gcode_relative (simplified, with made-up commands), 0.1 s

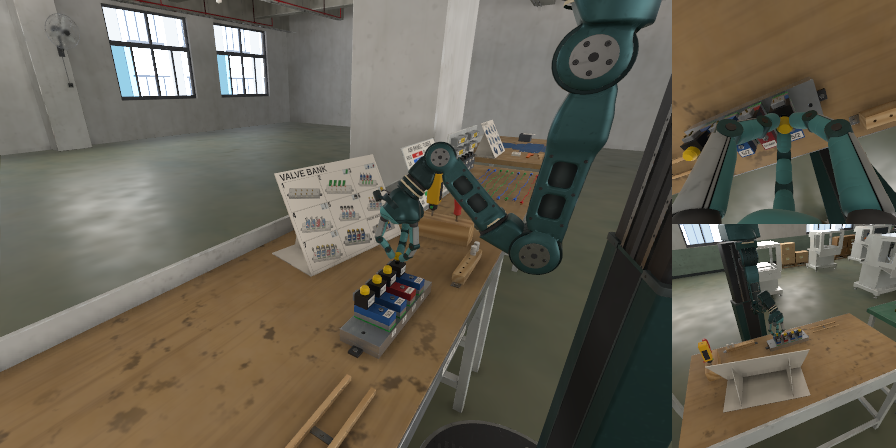R 367 -23 118, 2 -3 -100, -92 -39 0, 15, tips 0 -14 152, 14 8 152, -14 8 152. Base. Camera 259 717 493, 31 -87 -38, -94 -34 1

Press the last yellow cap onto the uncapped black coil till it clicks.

G91 G1 X-0.1 Y0.0 Z-1.9 A-0.1 B-0.2 C0.0 S0.3
